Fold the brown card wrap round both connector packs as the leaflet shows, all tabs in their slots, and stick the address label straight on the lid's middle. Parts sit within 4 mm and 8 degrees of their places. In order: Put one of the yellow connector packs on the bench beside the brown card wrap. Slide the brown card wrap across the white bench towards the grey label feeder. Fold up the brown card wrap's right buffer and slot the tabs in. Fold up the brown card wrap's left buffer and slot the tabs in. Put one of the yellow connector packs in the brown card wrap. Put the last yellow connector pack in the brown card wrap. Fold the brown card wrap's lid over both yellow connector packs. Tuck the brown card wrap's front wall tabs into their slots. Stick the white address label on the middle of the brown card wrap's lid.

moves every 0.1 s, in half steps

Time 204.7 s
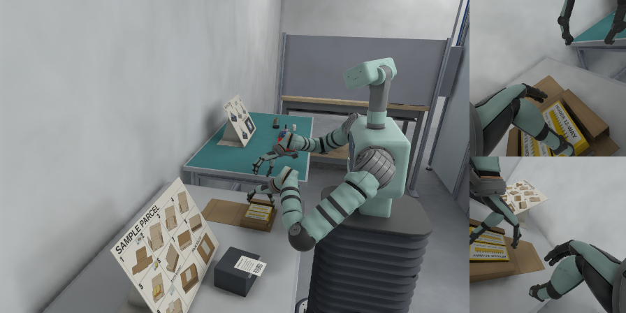C522 R532660597472594479412466466051t513508604i518571605m503571605e617648662 L530677564500596527596507472081t514512603i518410604m503410605e555655473

hold
R502498496 L499494498
R505498484501496502500 L484482499496500498500
R511500469501490504500 L464470502495500496500t500493501i500503501m500504500
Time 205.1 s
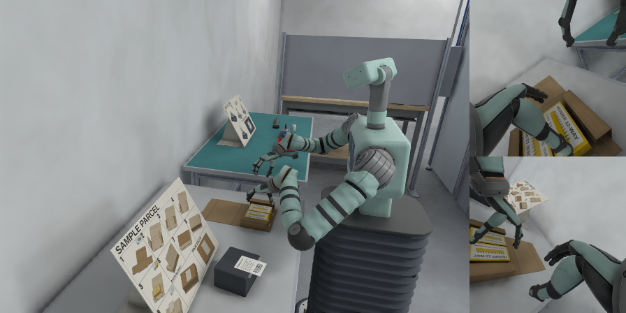C522 R532660596472594479413466465051t513508604i518571605m503571605e616648661 L529677564501596527596507472081t512511603i518411604m503410605e554654473

R515508453501486504500 L435474507491500494500t500487501i500508501m500509500e460460520
R516518442502484506500 L410486508488502491500t500484501i500512501m500513500e453450528
R515524438500482507500 L399492509487502490500t500487500i500512500m500513500
R517524437500482507500 L397494511486500491500t500488500i500511500m500513500
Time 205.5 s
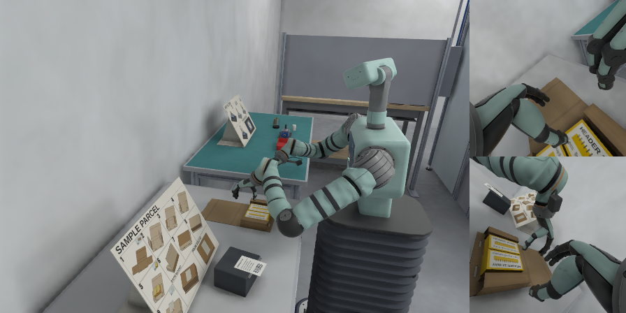C522 R535664584470592476419462454051t513508604i518571605m503571605e615654656 L510673566508598518596498471060t512496604i518423605m503423605e545645479

R520524437500482507500 L397494511486500491500t500489500i500511500m500512500
R521524439500482507500 L399496509486502491500t500494500i500511500m500510500
R519526440500482507500 L399496509486502491500t500496500i500505500m500505500
R516532442501482504500 L400500511487500493500t500501500i500501500m500500501
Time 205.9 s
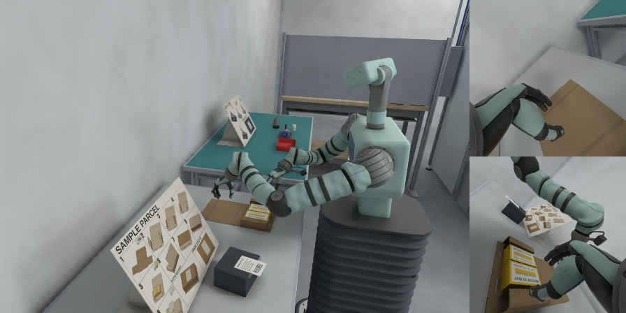C522 R539669572469591473427459445051t513508604i518571605m503571605e615659650 L490673567516598508595487471040t512487604i518434605m503434605e538634493

R513542455501486504500 L412522510490500493500t501493499i500504499m500502500
R512546466500490503500 L428544507491500494500t500499500i500502500m500502500
R509542478500494503500 L457548503493500500500t500495499i500505499m500503499
R506532491 L483542501497500502500t500502500i500500501m500501500
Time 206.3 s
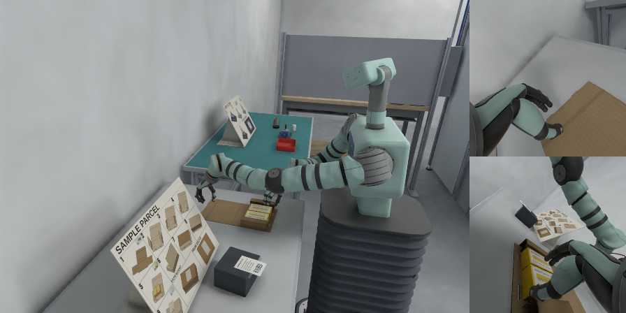C522 R541680562469590470434457438051t513508604i518571605m503571605e616663645 L472681569523597499594478472034t513483604i518437605m503436605e539625512

R504516495 L496526498i500499500
hold
hold
L502498496
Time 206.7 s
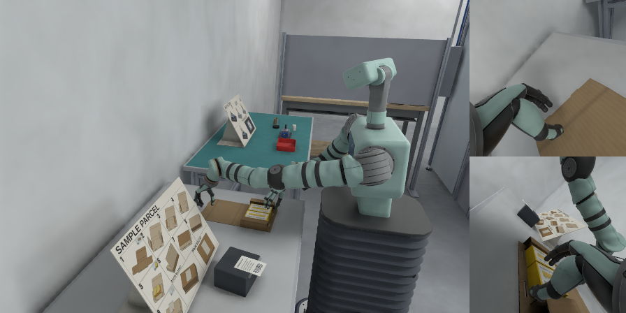C522 R542682562468590470435457438051t513508604i518571605m503571605e617664645 L471684569522598499594479472036t513485604i518436605m503437605e540624516

hold
hold
hold
hold
L506496495
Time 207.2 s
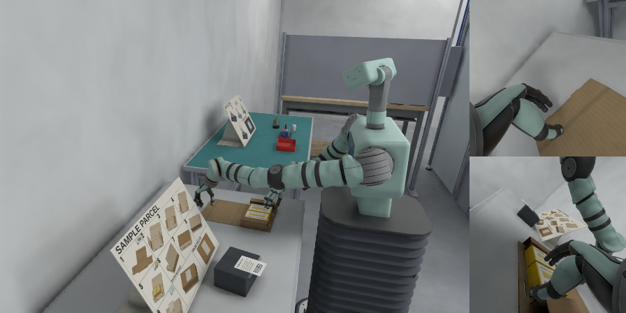C522 R541682562468590470434457438051t513508604i518571605m503571605e617664645 L471684569522598499594479472036t513485604i518436605m503437605e540624516

hold
hold
L505494496
hold
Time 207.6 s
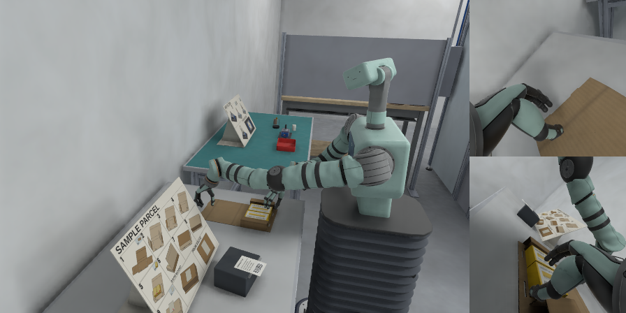C522 R541682562468590470434457438051t513508604i518571605m503571605e617664645 L471684569522598499594479472036t513485604i518436605m503437605e540625515

hold
R500508497 L503506498
R502520499500498500500 L503516498
R503522500498498501500 L504516499500500503500
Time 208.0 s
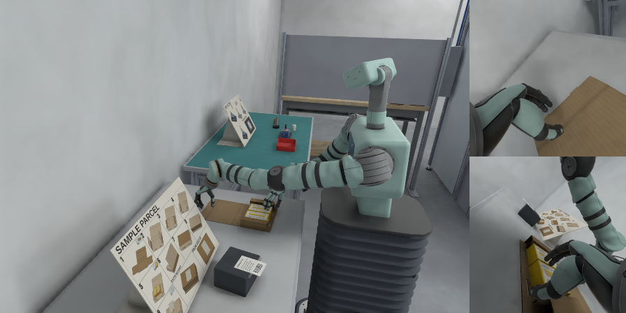C522 R541685562469590470435457438051t513508604i518571605m503571605e618664645 L471686569522598499594479472036t513485604i518436605m503437605e540625516

R504520499495500504500 L504514499501500504500
R504516499495500506500 L505512496
R503516500495500506500 L505510496
R499516498496500505500 L506504495
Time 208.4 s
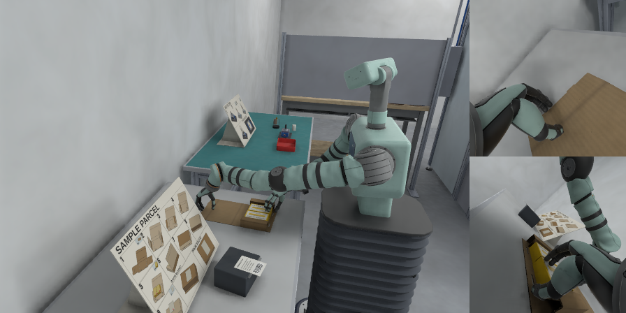C522 R542687563466588467437452439046t512512604i518571605m503571605e621665645 L472689569520598499594481472036t513485604i518436605m503437605e541627517

Rt501495501 L508502494499500496500
R495514494t501493501 L508502494498500491500
Rt501492501 L508502494498500491500
Rt501491501 L508498494498500491500i500501500
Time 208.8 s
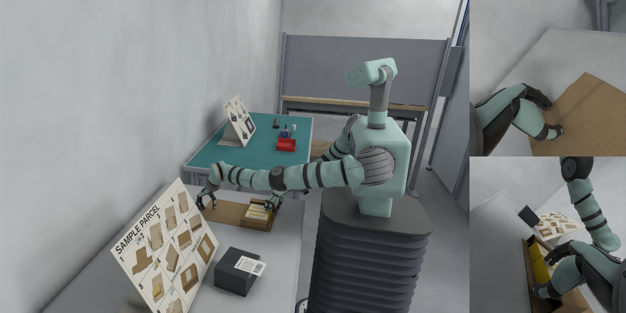C522 R542687563465588467437452439046t512513604i518571605m503571605e621665645 L473689569523597498593478472039t513485604i518435605m503432605e541626517

L508494494i500502500m501506500
Rt501490501 L506488495499498496500m501508500
Rt501489501 L504484495i500504500m501509499
Rt501488501 L505478496499500496500i500501500m500511498
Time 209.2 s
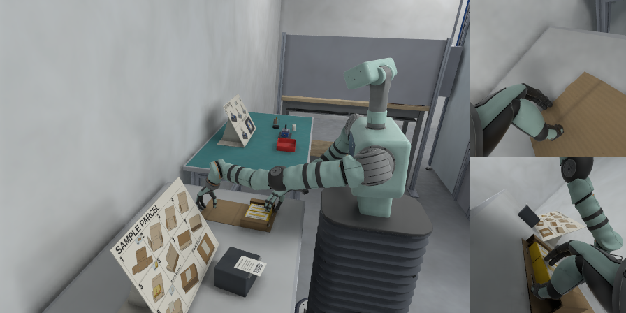C522 R542687563466588467437452439047t513512604i518571605m503571605e620665645 L474687568525597498593475473040t513485604i518436605m504430607e540626516

L506474498m500512497
Rt502488501 L508470497499500496500m500514497
Rt502487500 L511466494m500515497
Rt501486500 L514462495m500516496
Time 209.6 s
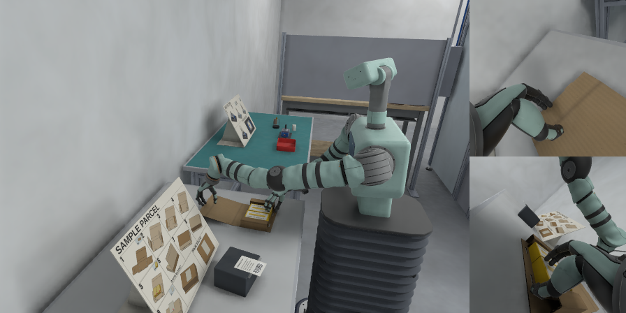C522 R542686563466588467437452439047t513511605i518571605m503571605e620665645 L474682568527596497592473473039t513485604i518437605m503430606e539625513

L516460495m501517496
Rt501485500 L520460493m501518495
Rt501485499 L522464493m501519495e491496472
Rt501485499 L521470494m501520495
